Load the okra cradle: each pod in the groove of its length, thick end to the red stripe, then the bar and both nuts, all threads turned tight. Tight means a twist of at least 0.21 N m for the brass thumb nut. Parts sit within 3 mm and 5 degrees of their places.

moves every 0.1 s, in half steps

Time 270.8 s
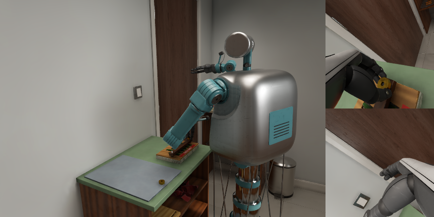C513 R550530635401503483485523596096t515488623i521606624m504606625e618594622 L537639613500600500539500408022t516473625i524435626m506436625e506607530

L499500501500602500500t500486496
L499500501499612499500
L499500501499614499500
L499500501499612499500
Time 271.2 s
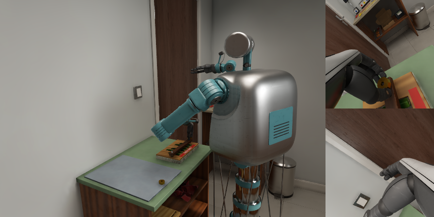C513 R550530635401503484485523596096t515488623i521606624m504606625e618594623 L537639613499600499459499409022t516472625i524434625m506436625e492594529

L499500501501608499500
L499500501501608499500
L499500501499610499500t499487497
L499498501499596499500
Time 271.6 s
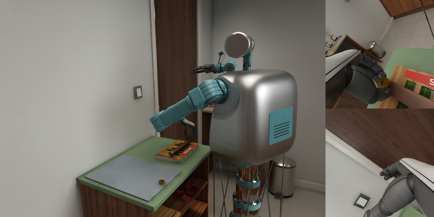C513 R550530635401503484485523596096t515488623i521606624m504606625e618594622 L537639614499600500411499455022t516472624i524434625m506435625e492587541

L500498500500574500500
L500498500500544500500
L500498500500520500500t497490497m500505498
Lt497491498i499506499m500504499
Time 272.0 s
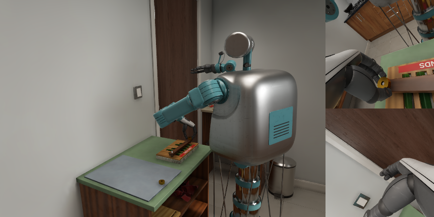C513 R550530635401503484485523596096t515488623i521606624m504606625e618594623 L537639614500600500400500499022t516472625i524433625m506435625e496585549

Lt497490497i499507498m500505498
Lt497489497i499508498
Lt498488497
Lt498486496i499509498m500506498
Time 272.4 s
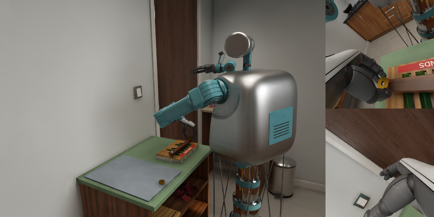C513 R550530635401503483485523596096t515488623i521606624m504606625e618594623 L537639614500600500400500499022t515472625i524434625m506435625e496585549

L500500500500508500500t500475491i498515496m500512495
L500500500500518500500t503462482i497521492m499518491
L499500501499530501500t503461482i497522492m499519491
L500498500499542501500
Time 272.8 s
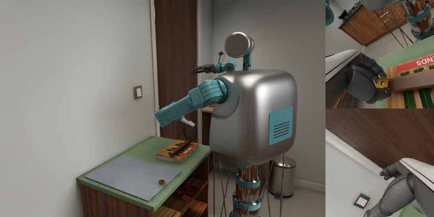C513 R550530635401503483485523596096t515488623i521606624m504606625e618594623 L537639614500600500401500511020t515470624i524435625m505436625e498584552

L500498500500548500500
L500498500500548500500m501519491e524480540
L500498500500548500500t502462482
L500500500499548501500
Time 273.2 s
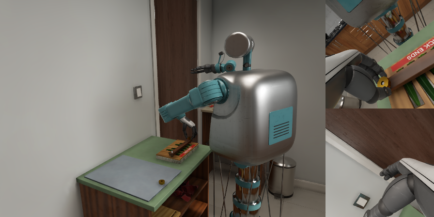C513 R550530635401503484485523596096t515488623i521606624m504606625e618594623 L537639614501600500410500544020t517470624i525435625m506436625e503581560

L499498499499548501500
L497498497501548501500
L497498497500534500500
Lt497461481i496522491
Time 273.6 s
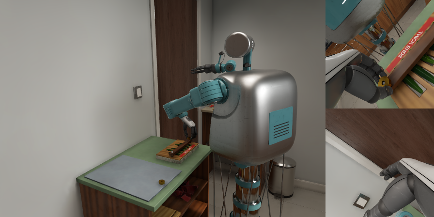C513 R550530635401503484485523596096t515488623i521606624m504606625e618594623 L537639614501600500428500569019t520470624i524435626m507438625e510578567

Lt496461481m499517492
hold
hold
L494498497500508503500t495461482
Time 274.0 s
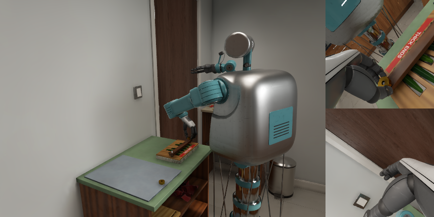C513 R550530635401503483485523596096t515488623i521606624m504606625e618594623 L537639614501600500429500570019t520470624i524434625m506437625e510578567

L494498497501514501500
L494498497500518500500
L494498497499516501500t493462481
L494498497499510501500
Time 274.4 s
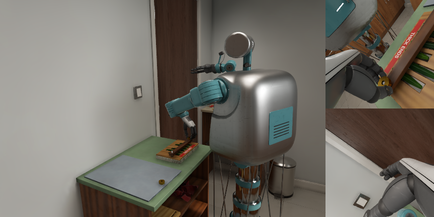C513 R550530635401503483485523596096t515488623i521606624m504606625e618594623 L537639614500600500437500577019t520470624i524434626m506437625e512577569

hold
hold
L499500499500500500500
Lt492462481
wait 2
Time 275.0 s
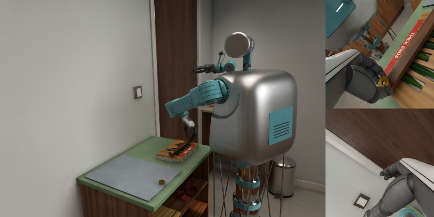C513 R550530635401503483485523596096t515488623i521606624m504606625e618594623 L537639614501600500437500577019t519470624i524434626m506437625e512577569

L500500500500500500500
Lt491462481
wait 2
Lt494463483i497522492m500516493
Lt495482494i499511497m500508497
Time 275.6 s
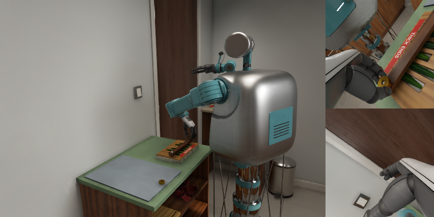C513 R550530635401503483485523596096t515488623i521606624m504606625e618594623 L537639614501600500436500577020t518470624i524434626m506437625e512577569

Lt501500500i499500500m500501500
Lt500501500i499499500m500499500
Lt500501500i499498500m500498500
Lt499501500i500498500m500497500
Lt499502500i500497500m500497500
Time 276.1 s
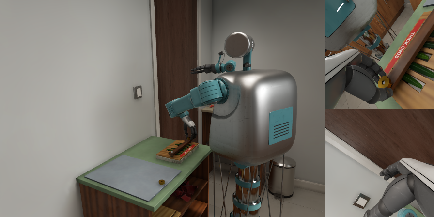C513 R550530635401503483485523596096t515488623i521606624m504606625e618594623 L537639614501600500436500577025t519473625i524431626m506435625e512577569

Lt498507499i500494499m500492499
Lt497506499i500496499m501492499
Lt498504500i500499500m501496500
Lt498501500
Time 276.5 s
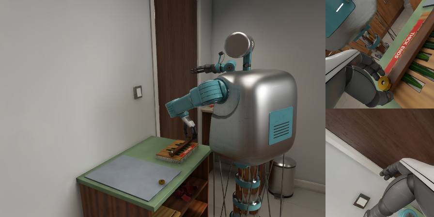C513 R550530635401503483485523596096t515488623i521606624m504606625e618594623 L537639614501600500437500577038t516479624i524427625m507427625e512577569

Lt499499500i500502500
hold
hold
L492484486500502500500t500504500i500496500m500496500e475490488
L482468467e446482472
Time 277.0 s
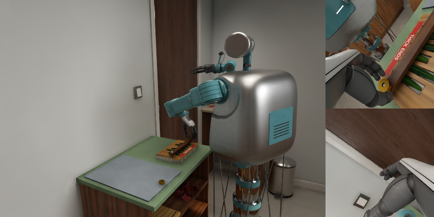C513 R550530635401503483485523596096t515488623i521606624m504606625e618594623 L536637612500600500437500578039t515480624i524426625m507426625e511577568

L470464440500496500500i500496500
L464468418500488500500
L460476406500482500500
L457482400499480499500
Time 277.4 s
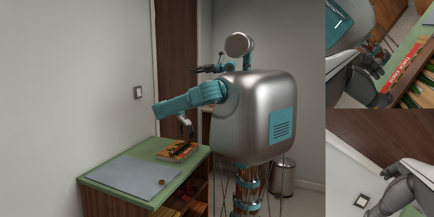C513 R550530635401503483485523596096t515488623i521606624m504606625e618594623 L530631598500600501432499573044t515482624i524424625m507424625e493576553

L456488398499478499500
L455490397497474500500e439488384
L456494396497472500500e449480380
L456496396499472499500
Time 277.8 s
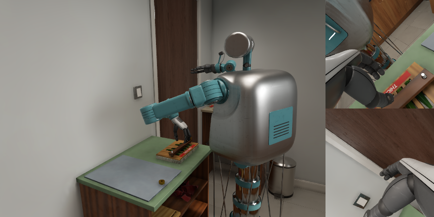C513 R550530635401503483485523596096t515488623i521606624m504606625e618594623 L519628573499600500418499557044t515482624i524424625m507424625e480574529

L456498398500472500500
L455500397500472500500
L455502397499472499500
L455504397499472499500
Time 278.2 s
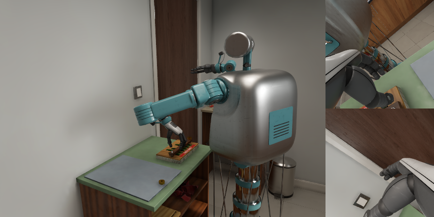C513 R550530635401503483485523596096t515488623i521606624m504606625e618594622 L510629552500600500408500539044t515482624i524424625m507424625e476567501

L456506398500470500500
L455510397500470500500
L455512397499472499500
L453514398499474499500
